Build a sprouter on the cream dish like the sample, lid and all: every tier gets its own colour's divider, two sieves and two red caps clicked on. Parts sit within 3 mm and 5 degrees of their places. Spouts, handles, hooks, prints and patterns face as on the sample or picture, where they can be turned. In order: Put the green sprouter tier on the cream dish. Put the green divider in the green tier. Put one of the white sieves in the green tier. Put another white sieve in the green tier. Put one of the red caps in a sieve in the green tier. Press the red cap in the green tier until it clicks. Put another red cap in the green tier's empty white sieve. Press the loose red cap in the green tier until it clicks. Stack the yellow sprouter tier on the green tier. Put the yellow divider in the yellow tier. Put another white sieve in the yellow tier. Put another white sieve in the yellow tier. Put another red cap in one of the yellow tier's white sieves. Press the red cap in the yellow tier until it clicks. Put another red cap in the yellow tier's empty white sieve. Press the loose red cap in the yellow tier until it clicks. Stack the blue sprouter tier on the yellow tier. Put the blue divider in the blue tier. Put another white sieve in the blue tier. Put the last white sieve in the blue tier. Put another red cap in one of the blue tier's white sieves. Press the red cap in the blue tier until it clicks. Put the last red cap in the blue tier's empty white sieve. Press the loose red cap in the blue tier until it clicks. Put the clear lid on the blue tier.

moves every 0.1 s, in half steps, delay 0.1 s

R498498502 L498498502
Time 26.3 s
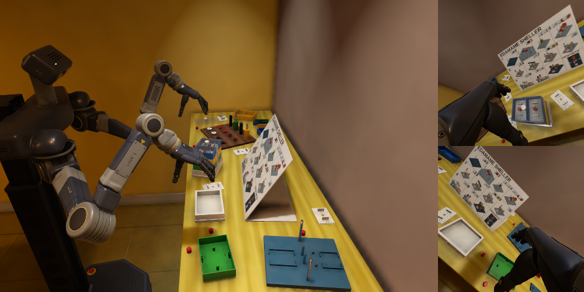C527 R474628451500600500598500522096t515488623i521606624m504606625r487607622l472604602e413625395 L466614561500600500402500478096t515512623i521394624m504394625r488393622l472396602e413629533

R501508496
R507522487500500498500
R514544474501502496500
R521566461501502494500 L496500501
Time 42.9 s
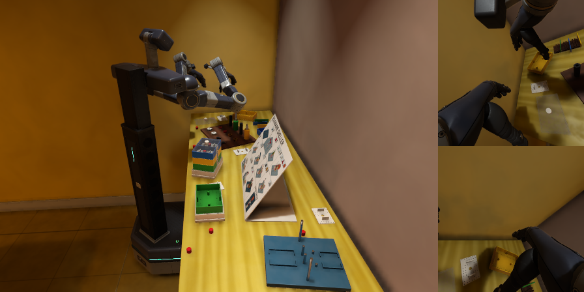C527 R507635737505599514554486583096t515482620i521611622m504613622r487613618l472610598e521633651 L459635740500600500423500437096t515512623i521394624m504394625r488393622l472396602e446636673

hold
hold
Lm500501500
Li498500500m500515500r500508501l500501501
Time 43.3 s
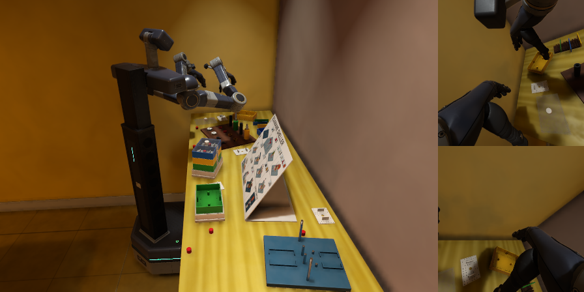C527 R507635737505599514554486583096t515482620i521611622m504613622r487613618l472610598e521633651 L459635740500600500423500436096t515512623i521394624m504394625r488393622l472396602e446636673

Li496500500m500547485r500538496l502520507
Li495500500m501555465r502563471l505552499
Lm502543453r502555450l507563472
Li498500500m502519463r502528451l505543453
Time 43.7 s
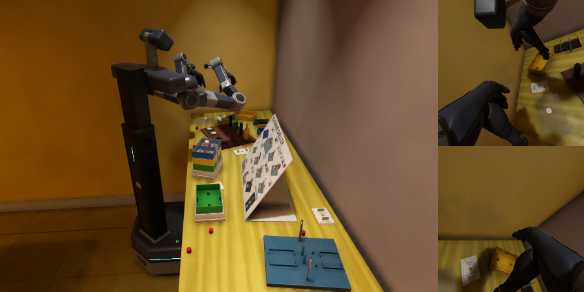C527 R507635737505599514554486583096t515482620i521611622m504613622r487613618l472610598e521633651 L459635740500600500423500436074t515512623i516395624m505451593r489455596l476446602e446636673

Lr501505472l502515460
Ll500500483
Lr500500497l501500497
R505504495500498500500 L502504500500496500500t500492501i500508501r500500498l501500497e498500491
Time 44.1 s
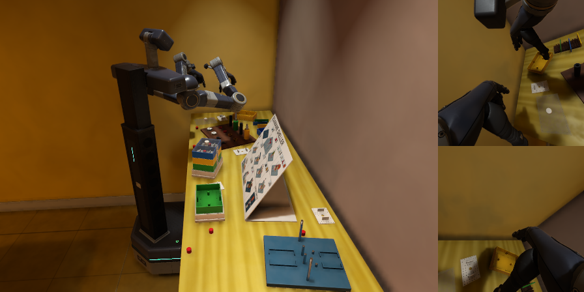C527 R507635737505599514554486583096t515482620i521611622m504613622r487613618l472610598e521633651 L459635740500600500423500436072t515512623i516395624m506457575r490460568l478462563e446636673

R517514485500492500500 L510512500500490500500t500488501i500511501e493498474
R537528471500486500500 L522524501500482500500t500487501i500512501l500499497e487500456
R558544459500480500500 L534538503500472500500t500496501i500505501e480510449
R572552452500476500500 L542546503500466500500t500484501i500517501m500500498r500500498l500499498e477526462
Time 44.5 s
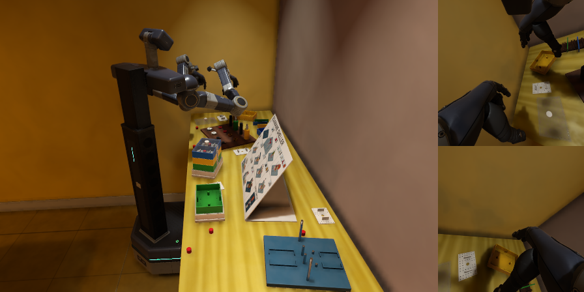C527 R515641732504599514545486588096t515482620i521611622m504613622r487613618l472610598e522639640 L464641741500600499432499426053t515500625i516407625m506457575r490460566l479461560e444637665

R574556451500474500500 L546546504502464500500t500497500i500503500m500500499r501500500l501500500e476538476
R574556453500474500500 L543546507502462498500t500484500i500514500m500500498r500500499l500500499
R574554453500474500500 L543548507500464498500t500504499i500495499m500500501r500500501l500500501e482542500
R574554453500474498500 L541548507500464500500t500503499e486538509
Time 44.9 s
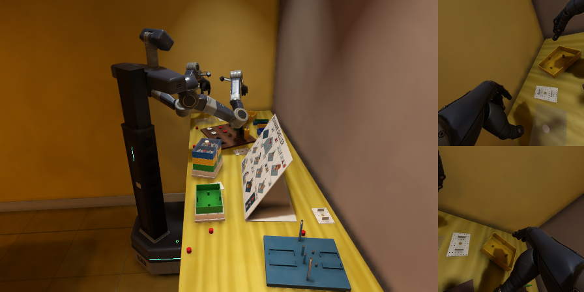C527 R533654721500599515527486595096t515482620i521611622m504613622r487613618l472610598e521650624 L474651742500600500455500411036t515488625i516418626m506457573r490460565l479461559e439645662

R572556452500474498500 L543548507500462500500e492526509
R570554452500476500500 L544548505500462498500
R567550455500478500500 L544548505500464498500
R553540464500480498500 L543548507500464498500
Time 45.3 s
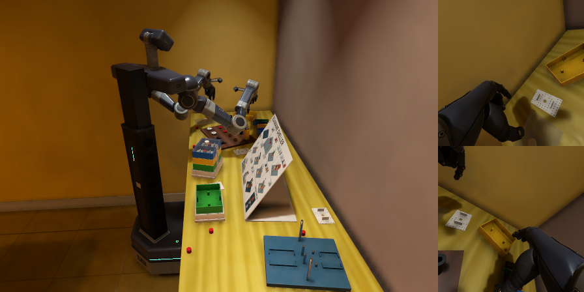C527 R549666711497599515509485599096t515482620i521611622m504613622r487613618l472610598e518654617 L485662744500600500481500402046t515495624i516411625m506457574r490460566l478461560e438649664

R534528475498486498500 L541550507500464498500
R519514486498492498500 L541552507500464498500
L542554505500462500500
R498498500500500500500 L540556505500466500500
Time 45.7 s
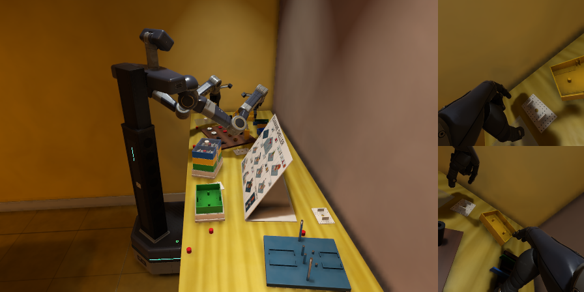C527 R554671708497599515501486599096t515482620i521611622m504613622r487613618l472610598e518654616 L495674745499600500509500400046t515495624i516411625m506457574r490460566l478461560e440649670

L534554505500472498500
L520546502500482498500
L506532499500492498500e504496509
L500518498e502498502
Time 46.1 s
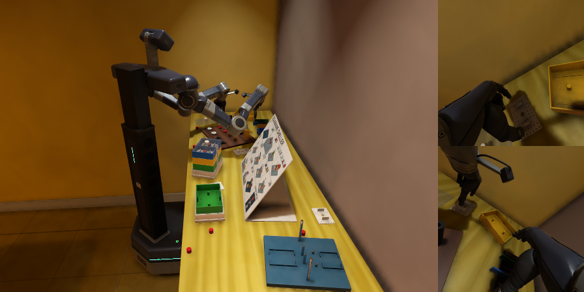C527 R554670708497599514502486599096t515482620i521611622m504613622r487613618l472610598e518654616 L500685746499600500524501403046t515495624i516411625m506457574r490460566l478461560e442648675

L498506498
hold
hold
hold
hold
